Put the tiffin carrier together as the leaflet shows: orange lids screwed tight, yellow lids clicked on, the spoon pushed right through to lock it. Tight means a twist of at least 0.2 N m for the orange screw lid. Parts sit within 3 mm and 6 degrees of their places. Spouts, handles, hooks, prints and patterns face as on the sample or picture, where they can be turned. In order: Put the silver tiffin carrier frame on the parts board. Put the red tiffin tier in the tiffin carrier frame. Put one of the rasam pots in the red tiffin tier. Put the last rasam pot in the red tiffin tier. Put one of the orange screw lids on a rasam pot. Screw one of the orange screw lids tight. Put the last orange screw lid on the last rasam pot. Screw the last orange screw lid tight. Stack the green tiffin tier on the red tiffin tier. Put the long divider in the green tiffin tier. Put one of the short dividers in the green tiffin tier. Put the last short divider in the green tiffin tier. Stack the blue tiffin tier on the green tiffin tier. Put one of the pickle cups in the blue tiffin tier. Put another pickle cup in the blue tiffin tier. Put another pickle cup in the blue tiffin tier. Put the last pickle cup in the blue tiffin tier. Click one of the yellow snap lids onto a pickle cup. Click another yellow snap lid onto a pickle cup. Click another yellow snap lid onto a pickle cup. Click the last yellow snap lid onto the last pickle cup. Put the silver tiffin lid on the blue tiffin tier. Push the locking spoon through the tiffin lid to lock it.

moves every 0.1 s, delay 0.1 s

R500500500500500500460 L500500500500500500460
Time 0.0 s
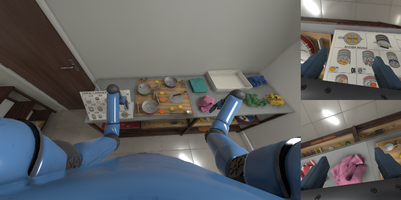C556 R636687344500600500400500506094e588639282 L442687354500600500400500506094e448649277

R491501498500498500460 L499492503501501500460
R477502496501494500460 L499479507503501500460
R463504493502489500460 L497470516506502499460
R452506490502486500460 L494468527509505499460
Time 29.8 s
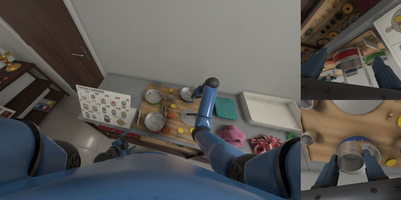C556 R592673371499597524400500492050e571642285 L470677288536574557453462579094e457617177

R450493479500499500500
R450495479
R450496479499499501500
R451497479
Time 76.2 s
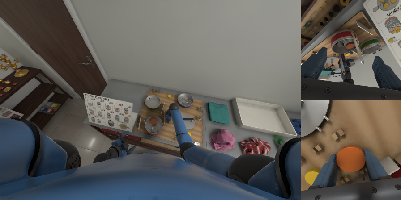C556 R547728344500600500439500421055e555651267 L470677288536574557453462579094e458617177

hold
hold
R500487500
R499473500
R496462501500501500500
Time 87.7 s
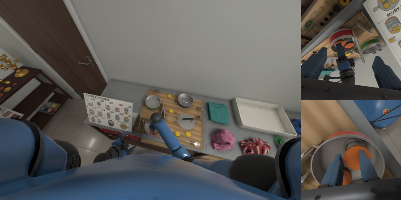C556 R511715317500600499424499435034e553654250 L470677288536574557453462579094e458617177

R500505502501559499500
R501505502501559499500
R501505502500558499500
R501505501500558499500
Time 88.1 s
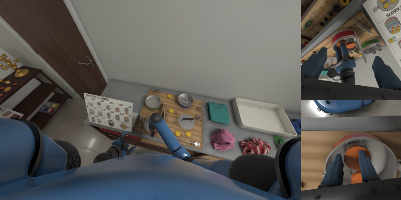C556 R511715317500600500400500507034e554654250 L470677288536574557453462579094e458617177

R502505501500559499500
R503504501500559499500
R503504500500555498500
R501501500500535499500
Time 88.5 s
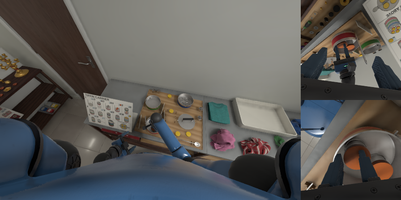C556 R511715317499600500450500586034e554653249 L470677288536574557453462579094e458617177

R500498500500509500500
R500498501500479499500
R500498500500455499500
R500499500500445500500
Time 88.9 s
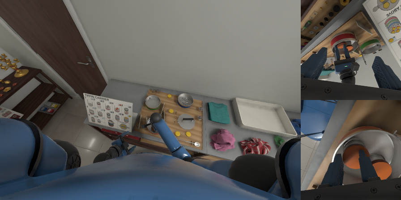C556 R511714317500600500445500584034e553653249 L470677288536574557453462579094e458617177

R500500500500443500500
R500500500500443500500
R500500500499443500500
R500500500500443500500
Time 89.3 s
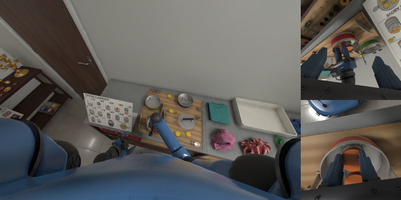C556 R511714317500600501402500522034e554653249 L470677288536574557453462579094e458617177

R500500500500443500500
R500500500500443499500
R500500500500443500500
R500500500500443500500
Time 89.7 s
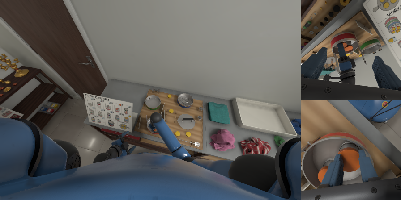C556 R511714317500600500421500439034e553653249 L470677288536574557453462579094e458617177

R500500500500443500500
R500500500500443500500
R500500500500447500500
R500503499500467500500
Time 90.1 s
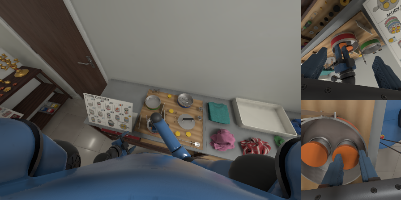C556 R511714317500600500507500400034e553653249 L470677288536574557453462579094e458617177

R501506499500493500500
R501506499499523500500
R501505499499546499500
R502505499499556499500
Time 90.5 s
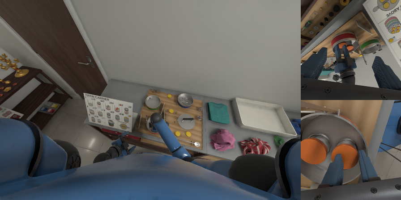C556 R511715317499600500510500401034e554653250 L470677288536574557453462579094e458617177

R502505499499559500500
R503505498499559499500
R504505498499554499500
R503505498499534500500
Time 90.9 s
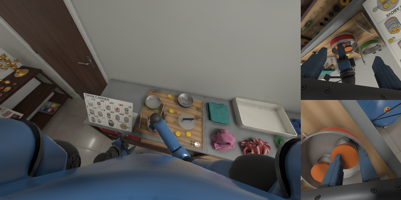C556 R511715317500600501424501434034e554653249 L470677288536574557453462579094e458617177

R503505497498513500500
hold
hold
R503505497499525500500
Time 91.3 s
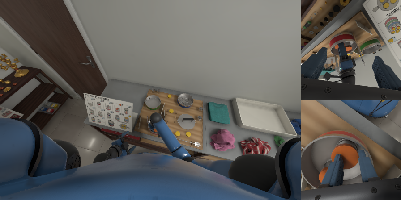C556 R511715318500600501413500451034e554653249 L470677288536574557453462579094e458617177

R503505497499550500500
R502505497499558500500
R502505497499558500500
R501505497499558500500
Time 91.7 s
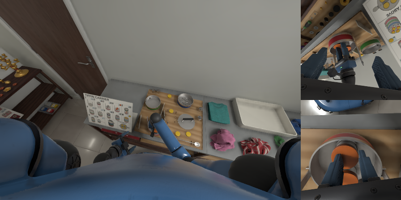C556 R511715317501600501402500517034e553653249 L470677288536574557453462579094e458617177

R501505497499559500500
R500504497499559501500
R500504498500555501500
R500501499500534501500
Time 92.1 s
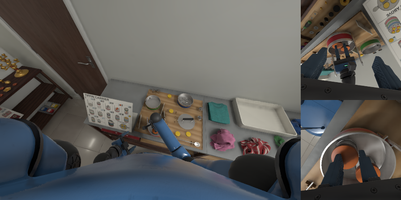C556 R511715317501600500450501587034e553653250 L470677288536574557453462579094e458617177

R499498500500508501500
R498498500500479501500
R499498500501455500500
R500499500501445500500
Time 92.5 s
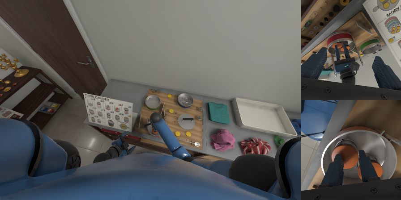C556 R511714317500600500445500584034e553653249 L470677288536574557453462579094e458617177

R500500500500443500500
R500500500499443500500
R500500500499443500500
R500500500500443500500
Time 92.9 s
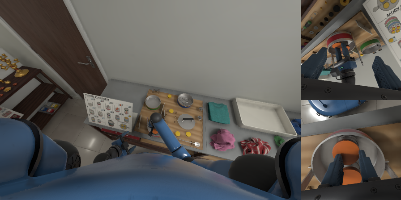C556 R511714317500600500401500511034e553653249 L470677288536574557453462579094e458617177

R500500500500443500500
R500500500500443500500 L500500500
R500500500500443500500
R500500500500443500500
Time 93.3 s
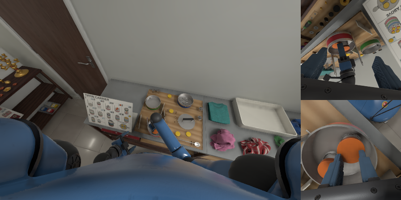C556 R511714317500600500428500431034e553653249 L470677288536574557453462579094e458617177

R500500500500443500500
R500500500500443500500
R500500500500447500500
R501503499500467500500
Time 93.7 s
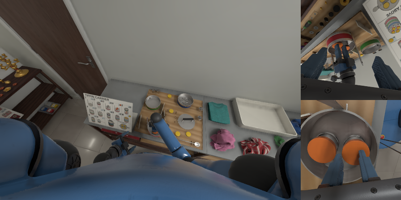C556 R511714317500600500507500400034e553653249 L470677288536574557453462579094e458617177

R501506499499492500500
R500506499499518500500
R500505499500538500500
R500505498499546500500
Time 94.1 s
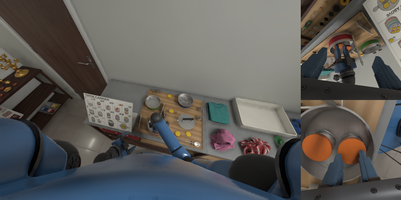C556 R511715318500600500506500400034e553653250 L470677288536574557453462579094e458617177

R500505497499544500500
R500501498499527500500
R500498498500507500500
R500498500500483501500
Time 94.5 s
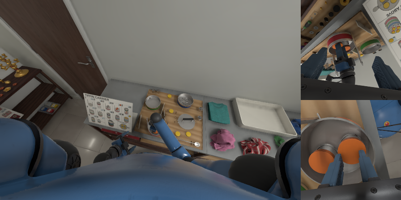C556 R511715317500600500459500409034e553653249 L470677288536574557453462579094e458617177

R499498500500464501500
R500499500500456500500
R500500500500457500500
R500500500500474500500
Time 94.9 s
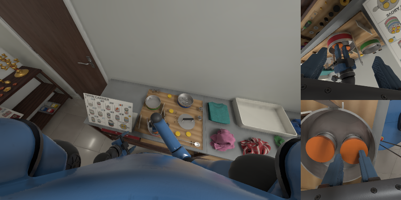C556 R511714317500600500503500400034e554653249 L470677288536574557453462579094e458617177

hold
R500500500500499500500
hold
R500501500
R501506499499500499500
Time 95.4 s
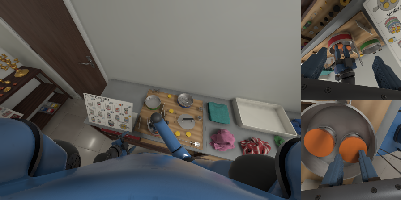C556 R511714317500600500525500403034e554653249 L470677288536574557453462579094e458617177

R501512498
R502517496498499500500
R503523495497502500500
R504524495497517499500
